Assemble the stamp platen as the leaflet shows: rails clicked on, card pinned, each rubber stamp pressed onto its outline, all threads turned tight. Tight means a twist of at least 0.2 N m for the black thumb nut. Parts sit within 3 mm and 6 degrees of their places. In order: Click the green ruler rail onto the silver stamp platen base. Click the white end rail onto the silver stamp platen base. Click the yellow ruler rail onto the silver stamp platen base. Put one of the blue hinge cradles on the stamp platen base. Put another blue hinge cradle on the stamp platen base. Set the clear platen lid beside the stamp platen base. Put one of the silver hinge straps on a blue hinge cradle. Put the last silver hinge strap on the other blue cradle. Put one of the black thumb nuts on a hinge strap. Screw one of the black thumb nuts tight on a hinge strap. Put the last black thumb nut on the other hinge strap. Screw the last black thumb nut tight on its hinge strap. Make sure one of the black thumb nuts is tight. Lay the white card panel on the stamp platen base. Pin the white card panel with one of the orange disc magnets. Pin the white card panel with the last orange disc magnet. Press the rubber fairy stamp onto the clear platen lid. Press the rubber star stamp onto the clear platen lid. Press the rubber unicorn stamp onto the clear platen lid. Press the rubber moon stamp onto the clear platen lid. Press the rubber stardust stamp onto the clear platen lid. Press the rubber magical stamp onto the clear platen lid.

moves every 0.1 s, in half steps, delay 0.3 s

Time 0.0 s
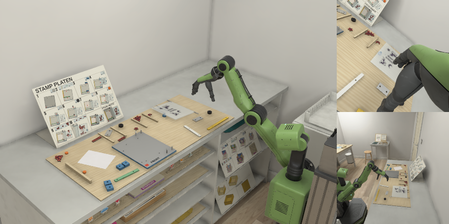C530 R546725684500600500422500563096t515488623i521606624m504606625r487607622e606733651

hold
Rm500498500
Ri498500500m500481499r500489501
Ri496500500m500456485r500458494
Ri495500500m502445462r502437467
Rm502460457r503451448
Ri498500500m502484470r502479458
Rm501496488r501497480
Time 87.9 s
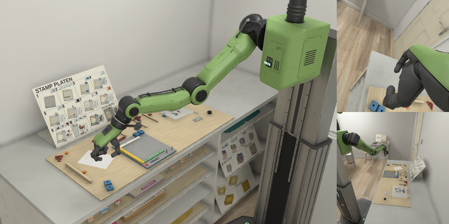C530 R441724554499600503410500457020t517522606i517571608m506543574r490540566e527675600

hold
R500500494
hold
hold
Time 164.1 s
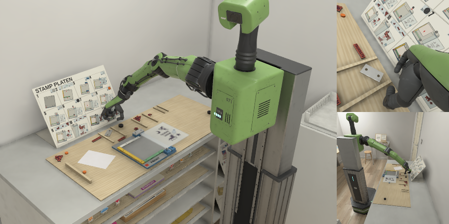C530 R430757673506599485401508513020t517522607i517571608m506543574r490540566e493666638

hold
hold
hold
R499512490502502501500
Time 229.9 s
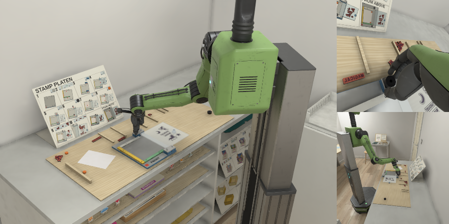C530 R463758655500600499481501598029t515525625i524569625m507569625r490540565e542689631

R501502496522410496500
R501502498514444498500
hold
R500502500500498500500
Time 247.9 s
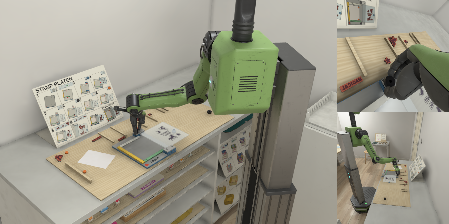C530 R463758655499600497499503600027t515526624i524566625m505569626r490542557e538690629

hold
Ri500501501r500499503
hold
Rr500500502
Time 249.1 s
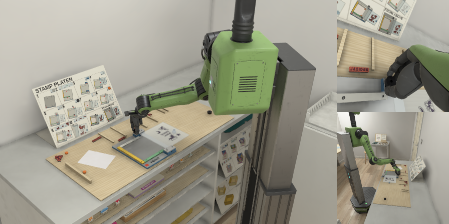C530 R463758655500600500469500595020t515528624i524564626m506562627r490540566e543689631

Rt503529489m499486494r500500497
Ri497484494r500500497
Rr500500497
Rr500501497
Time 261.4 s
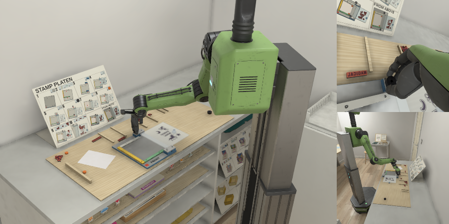C530 R463758655499600498489502599016t512531624i525562625m505563625r490542557e539690629

R500500500498526499500
R500500500499526498500
R501500502499524498500
R500500500499524498500
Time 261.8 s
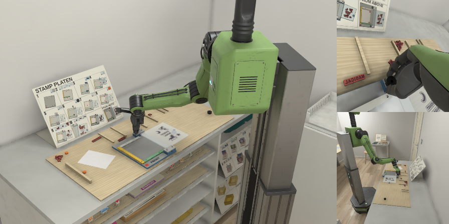C530 R463758655498600497510503599016t512531624i524561625m505563625r490543556e534691627

R500500500499526498500t510530488
R500500500499526498500
R500500500499524498500
R500500500499524498500t512530488i497487495
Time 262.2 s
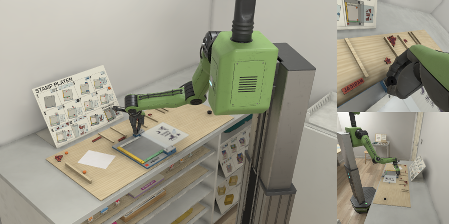C530 R462758655499600496526504597016t511531624i524561625m505563625r490543556e529691625

R500500500501526498500
R500500500501526498500
R500500500501526498500
R502500499502524499500
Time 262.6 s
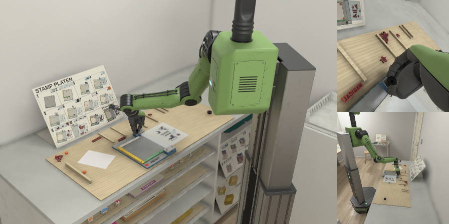C530 R462758655499600497543503590016t512531624i524561625m505563625r490543556e523691623

R502500499502514499500
hold
Rt512531487
R500500500500502500500
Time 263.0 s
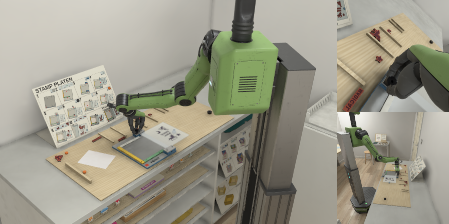C530 R462758655500600498556502583016t512531624i524561625m505563625r490543556e519690621

hold
hold
R502500499500500500500t506516495i498493497m500493497
R502500499500498500500t499500500i500499500m500499500
R502500499499496498500t500498500i500501500m500501500
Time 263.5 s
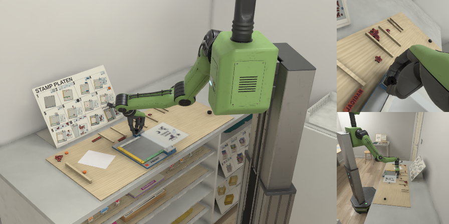C530 R462758655500600498557502582016t512531624i524561625m505563625r490543556e519690621

R501500498500492500500t500498500i500503500m500503500
R499500498498482501500t501497500i500504500m500504500
R500500500499466502500t501495500i500505500m500505500r500499502
R500498500499434504500t502497500i499505500m500503500r500498506
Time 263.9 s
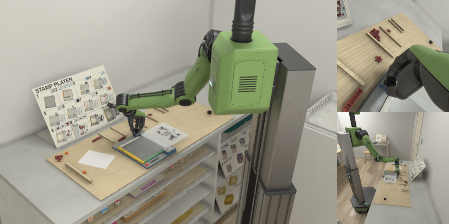C530 R463758655500600497552502585022t512527624i525564625m506565625r490543556e520691622

R502500499502404506500t502499500i499503500r500497507
R501500498505390503500m501500500r500499506
R500500494510396497500t501501500r500500504
R498500494508434498500
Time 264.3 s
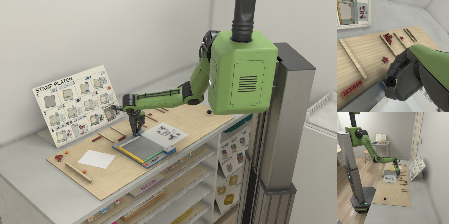C530 R463758656499600497510503599030t514524624i524569625m506569625r490541561e534691627

hold
hold
hold
R499500498500500500500r500499501
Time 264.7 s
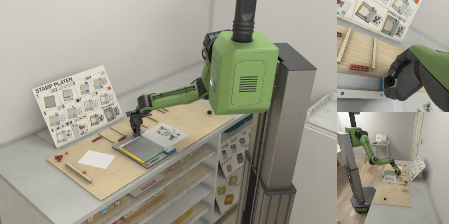C530 R463758655501600502460499592029t514525624i524569625m506569625r490541565e544688632

hold
R500500500500502500500t501505500i500496500m500495500
R500500500498506501500
R500500500498506501500t500505500i500496500m500495500
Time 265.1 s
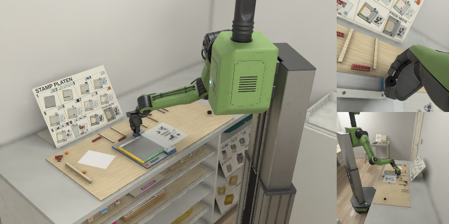C530 R463758655501600502460499592029t514525624i524569625m507569625r490540566e544688632

R500500500500504500500t500502500i500495500m500499500
Rt501505499i499498500m500497499
Rt502517495i499493498m499492497r500500498
Rt503527490i498489496m499487494r500500497
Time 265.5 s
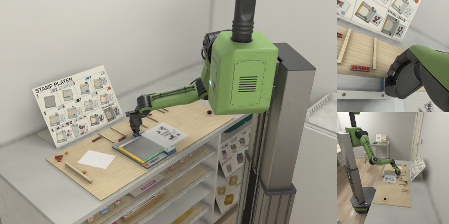C530 R463758655501600501464499593021t515528625i524565626m507565626r490540566e543688632

Rt503529488i498487495m499486493r500500497
Rt503529488i498486495m500485494r500500497
Rr500500497
Rr500500497
Rr500500497
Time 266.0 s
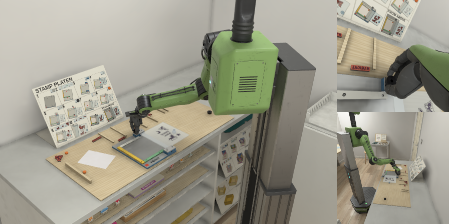C530 R463758655501600501464499593017t515531624i524564625m506564625r490540563e543688632

Rt504525490i497488496m499487494r500501497
Rt503520493i498491497m499489496r500501497
hold
Rt504520493i498490497r500501498
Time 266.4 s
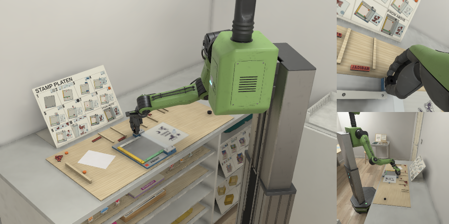C530 R463758655501600501464499593017t514531624i524563625m507564625r490540559e544688632

Rm499490496
R498500501498506501500
R500500500499516502500r500502500
R500500500497522503500t503522493m500489496
R500500500496524501500t502524491i498489496m500488495
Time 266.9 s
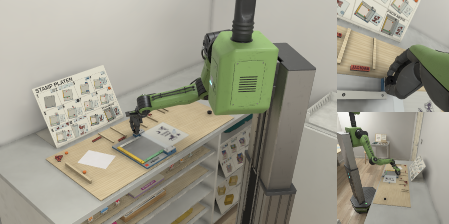C530 R463758655501600501464499593018t515530624i524564625m506563625r490542556e543689632

R500500500496526501500
R500500500498526501500t503524491
R500500500498524501500t505525491
R501500502498524501500t506528489i498488496m500486494
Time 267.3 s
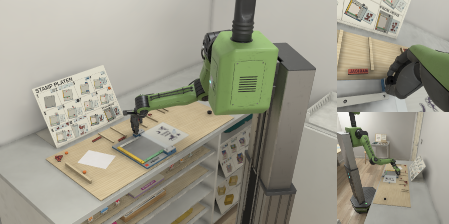C530 R463758655499600499480501598017t514531624i524563625m506563625r490544556e540690630

R501500502498524501500t507529489
R500500500498526499500
R500500500499526498500t509529488
R500500500499524498500
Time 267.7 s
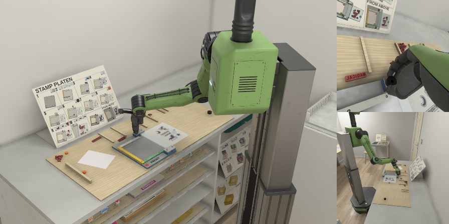C530 R463758655498600497498503600016t512531624i524562624m506563625r490544556e536691628

R500500500499524498500
R500500500499526498500t512529488i497489496m498485493
R500500500499526498500
R502500499499526498500
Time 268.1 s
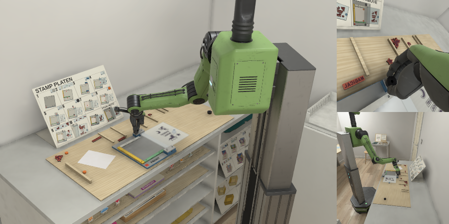C530 R463758655499600497516504599016t510531624i525561624m507564625r490544556e531691626

R500500500499526498500t514529488m500485493
R498498501499526498500
R496498501499520498500t514529488i497486495m500489495
hold
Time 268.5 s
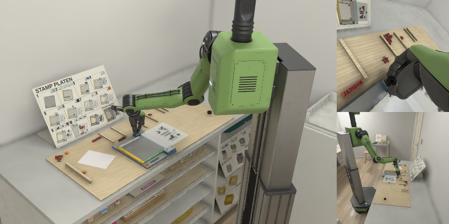C530 R463758655499600497535503594015t510532623i525563625m505561624r490544556e526691624

hold
Rt515529488i497485495m500490496
hold
hold
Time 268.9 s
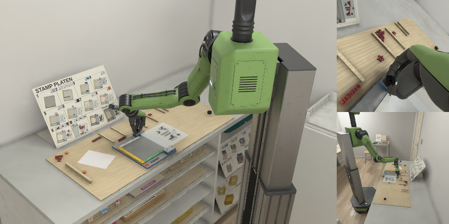C530 R463758655501600497545503589014t510532624i524563625m506560624r490544556e523691623

R498500501500500500500t516529488
hold
Ri496484494
Ri496483493m500494497
Rt513526489i496484494
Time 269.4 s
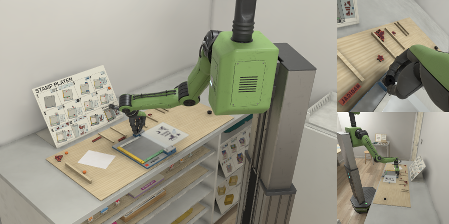C530 R464758655501600497545503589014t512532624i525563625m506558624r490544556e523691623

Rt506512497i498493498m500497499
R490498503501498502500t500499500i501500500m500501500
R490498503501496502500t500498500i501501500m500502500
R490498503499494502500t501498500i501503500m500503500
R492500500499484502500t502497500i500504500m500503500
R496500499499472504500t503495500i500504500m500506500r500498503
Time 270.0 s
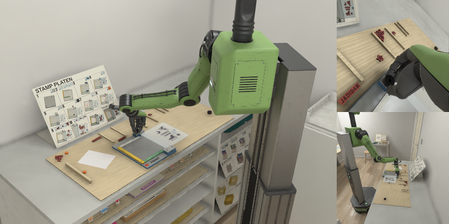C530 R464758655501600497544503590018t511529624i525565625m506560624r490544556e524691623

R500498500501450504500t503496500i499502500m500506500r500499505
R502498499502428506500t502498500i499500500m500506501r500499505
R501500498505416503500t501500500m500503501r500499505
R501502496506416498500m500500501r500499504
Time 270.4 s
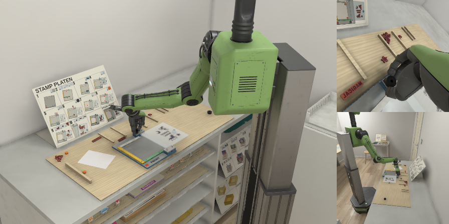C530 R463758655499600497516503599029t514524624i525569625m506568624r490542560e530691625

R499502496506440498500r500499504
R499500496504474499500
hold
hold
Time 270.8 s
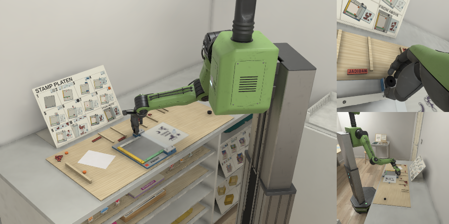C530 R463758655501600500468500595029t515524624i524569625m506569626r490541565e543689632

hold
hold
R500502500
R500502500
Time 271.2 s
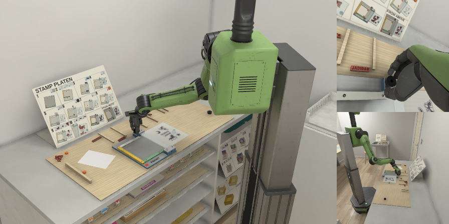C530 R463758655501600501465500594029t515524624i524569625m506569626r490541566e543689632

R502500499500500500500
R502500499
hold
hold
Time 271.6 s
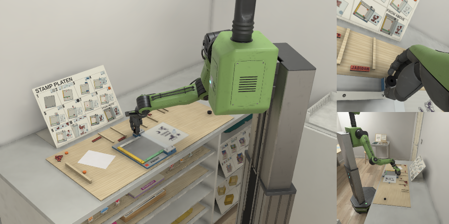C530 R463758655501600501465500594029t515524624i524569625m506569626r490541566e543689632

R500500500500504500500t500504500i500495500m500494500
R500500500498508501500
Rt500504500i500495500m500494500
Rt500504500i499500500m500499499
R502500499500500500500
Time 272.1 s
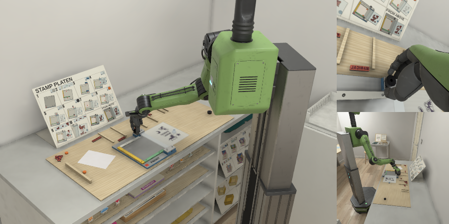C530 R463758655501600500467500594025t515526624i524566625m506566626r490541566e543689632

Rt500504499i499496499m500496498
R500500500t501514496i499489497m500490497r500500498
Rt502524491i498484495m500485494r500500497
Rt503527489i498483494m499485494
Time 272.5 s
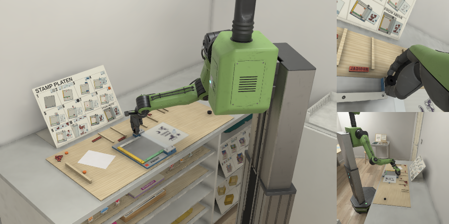C530 R463758655501600500469500595021t515529624i524566626m506565625r490541566e543689631

Rt503527489r500500497
Rr500500497
Rm500489495
Ri496483494r500500497
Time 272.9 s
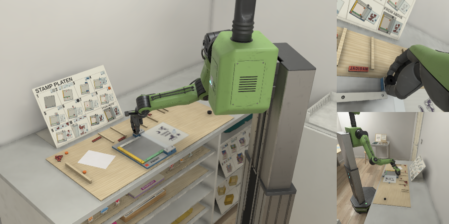C530 R463758655501600500469500595016t515531624i525564625m505560625r490541563e543689631

hold
hold
R500500500499510502500r500501498
R500500500497520503500
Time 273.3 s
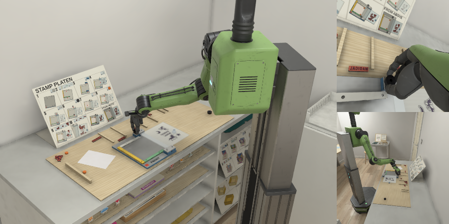C530 R463758655501600500469500595016t515531624i524564625m505560624r490541559e543689631

R499498498496524501500
R499498498498524501500t505527489r500501499
R500500500498526501500
R500500500498526501500
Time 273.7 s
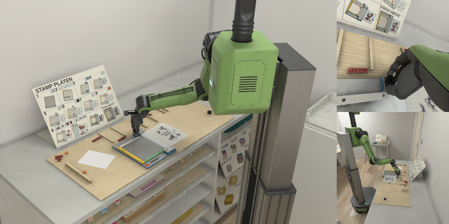C530 R463758655499600499478501598016t513531624i524563625m505560624r490542557e541689630

R499498498498524499500
R499500498498524499500t509527489m501488495r500501499
R500500500498526499500
R499498498499526498500t512527489i497485495
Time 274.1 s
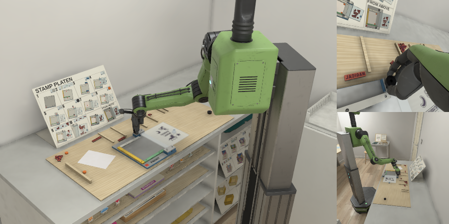C530 R463758655498600497498503600015t510531623i524563625m505561625r490543556e537691628

R499500498499526498500
R499500498499526498500
R499500498499526498500t513528489
R499500498499524498500
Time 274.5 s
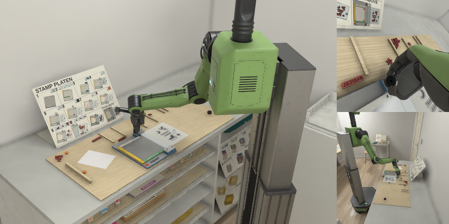C530 R463758655499600497515503599016t509531623i524562625m507562625r490544555e532691626

R496498499499524498500
R494500500499524498500t513528489i497484494m499491496
R494500500499526498500
R494498500500524500500
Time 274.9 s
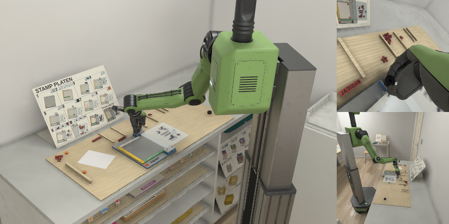C530 R464758655500600497533503594014t511531623i524563626m507558624r490544555e527691624

R494498500500514500500
R492498502t515527489i497482493m500495498
hold
R491498505501500502500
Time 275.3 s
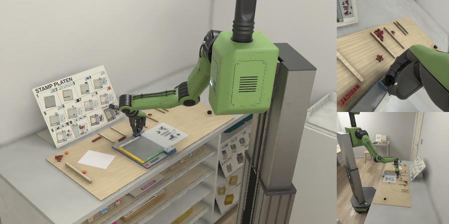C530 R464758654501600497549502587011t511533623i523564626m506555623r490544555e522691622

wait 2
R498502501500500500500
hold
Rt514526488i498480492m500499500
Ri498479492m500502501
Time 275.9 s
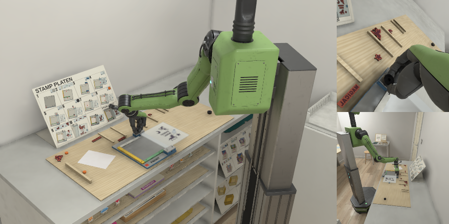C530 R465758654501600497550502587010t513534623i523564626m506554623r490544555e522691622

Rt511523490i498481493
R490500507t505510497i498491498m500501500
R486498508499496502500t499500500i499500500m500499499
R486498508499494504500t500498500i499502500m500500499
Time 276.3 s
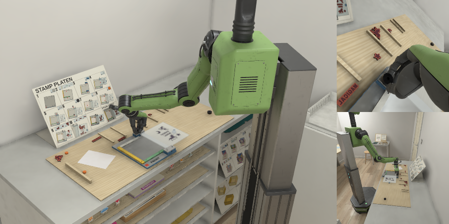C530 R465758654501600497550502586010t514534623i525564626m506554623r490544555e522691622

R487498506499492504500t502498500i499503500m500502500
R489498505499484504500t502497500i500504500m500504500
R489498505499472504500t502494500i500506499m501512501r500498503
R491498507500444506500t502494501i501506500m501515503r500499505
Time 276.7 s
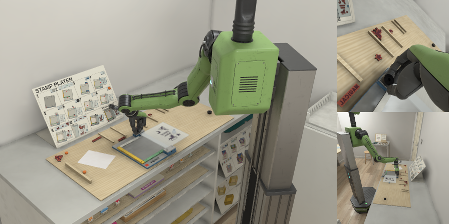C530 R464758654501600497548503588014t512531623i523566626m506555622r490544555e523691622

R495498504502412506500t501496501i500501500m501514503r500499505
R502498499506394500500i500497500r500499506
R501498496510392497500m500501500r500499505
R500500494509422495500m500497500r500499504
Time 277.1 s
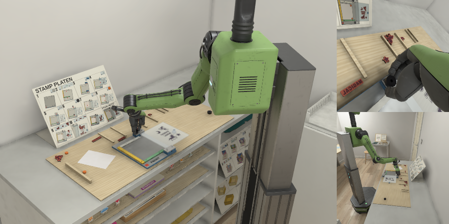C530 R463758655499600497509503600031t515525624i524572626m506570625r490542560e534691627

R499502496
R498502499500492500500m500498500r500499501
hold
Rt500501500i500499500m500498500
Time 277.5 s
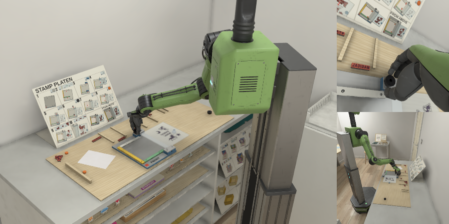C530 R463758655502600503456499590030t515524624i523569625m506570625r490541565e545688633

R500500500498504501500t500505500i500495500m500495500
R498502501498506501500m500495500
R496502499498506501500t500505500i500495500m500495500
Rt500504500i501500500
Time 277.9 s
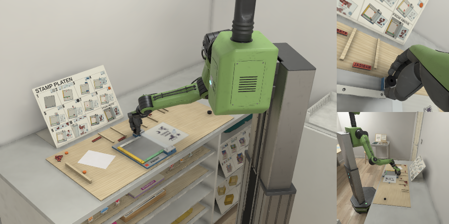C530 R463758655502600502457499590026t515526624i523567625m506567625r490540566e545688633

Rt501507498i500497499m500496498
Rt503518494i499492497m499491496r500500498
Rt504527489i498486495m499486493r500500497
Rt504527489r500500497
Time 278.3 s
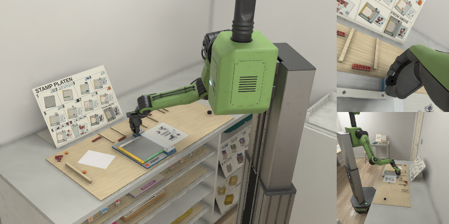C530 R463758655501600502459499591020t514529625i524565625m506564626r490540566e544688632

Rt504527489i498487496m500485494r500500497
Rr500500497
Rr500500497
Rr500501497
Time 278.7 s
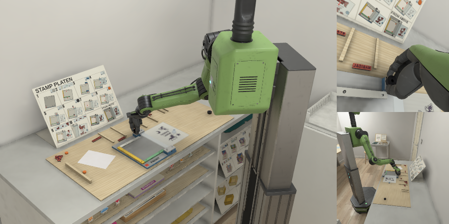C530 R463758655501600502459499591017t514531624i524563625m506564625r490540562e544688632

hold
hold
R498500501499510502500r500501498
R498500501497520503500
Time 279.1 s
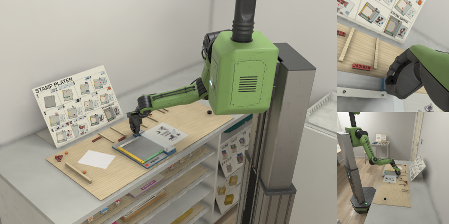C530 R463758655501600502459499591017t514531624i525562625m507564625r490541558e544688632

R498500501497524503500
R498500501497526503500t506528489r500501499
R500500500496526501500
R500500500496526501500
